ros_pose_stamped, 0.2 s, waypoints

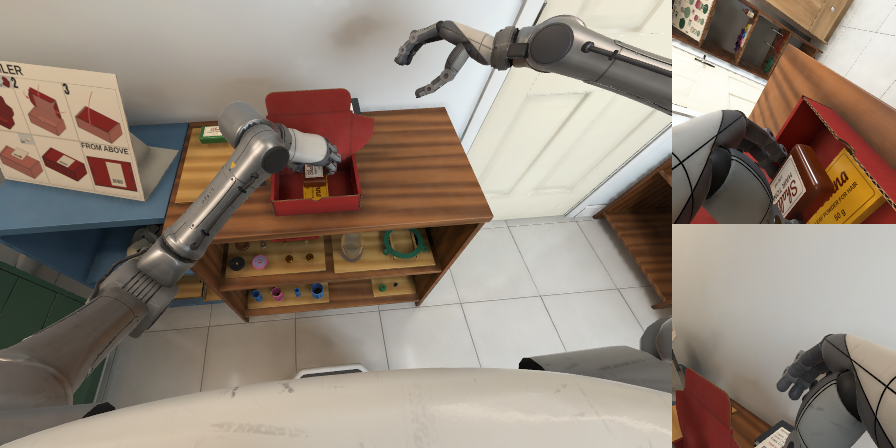R 677 -214 292, 7 68 -73, 83 36 42, 60, tips 12 13 134, 25 89 135, 6 89 135, -11 90 131. L 630 -2 90, 42 -2 -91, 1 100 -1, 51, tips 13 -17 134, 25 -84 135, 6 -84 136, -11 -80 131. Base. Camera 125 -9 637, 53 -5 -85, -9 -100 0
right_pose: {position: {x: 0.6771, y: -0.2137, z: 0.2917}, orientation: {x: -0.452, y: -0.814, z: -0.337, w: 0.142}}
right_gripper: {position: 0.0596}
right_thumb: {thumb_x: 0.0125, thumb_y: 0.0131, thumb_z: 0.1338}
right_index: {index_x: 0.0247, index_y: 0.0887, index_z: 0.1353}
right_middle: {middle_x: 0.0064, middle_y: 0.0891, middle_z: 0.1353}
right_ring: {ring_x: -0.0112, ring_y: 0.0898, ring_z: 0.1313}
left_pose: {position: {x: 0.6296, y: -0.0017, z: 0.0905}, orientation: {x: 0.003, y: 0.976, z: -0.007, w: 0.217}}
left_gripper: {position: 0.0506}
left_thumb: {thumb_x: 0.0131, thumb_y: -0.0172, thumb_z: 0.1340}
left_index: {index_x: 0.0249, index_y: -0.0838, index_z: 0.1354}
left_middle: {middle_x: 0.0062, middle_y: -0.0843, middle_z: 0.1357}
left_ring: {ring_x: -0.0114, ring_y: -0.0796, ring_z: 0.1311}
base: {forward: 0.0000, left: 0.0000, turn_left: 0.000}

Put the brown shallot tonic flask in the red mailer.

right_pose: {position: {x: 0.6769, y: -0.2134, z: 0.2919}, orientation: {x: -0.452, y: -0.814, z: -0.337, w: 0.142}}
right_gripper: {position: 0.0600}
right_thumb: {thumb_x: 0.0123, thumb_y: 0.0127, thumb_z: 0.1335}
right_index: {index_x: 0.0247, index_y: 0.0889, index_z: 0.1353}
right_middle: {middle_x: 0.0064, middle_y: 0.0884, middle_z: 0.1353}
left_pose: {position: {x: 0.6329, y: -0.0007, z: 0.0616}, orientation: {x: 0.003, y: 0.975, z: -0.005, w: 0.220}}
left_gripper: {position: 0.0357}
left_thumb: {thumb_x: 0.0141, thumb_y: -0.0391, thumb_z: 0.1300}
left_index: {index_x: 0.0238, index_y: -0.0709, index_z: 0.1333}
left_middle: {middle_x: 0.0063, middle_y: -0.0766, middle_z: 0.1342}
left_ring: {ring_x: -0.0113, ring_y: -0.0778, ring_z: 0.1309}
base: {forward: -0.0001, left: 0.0001, turn_left: 0.000}
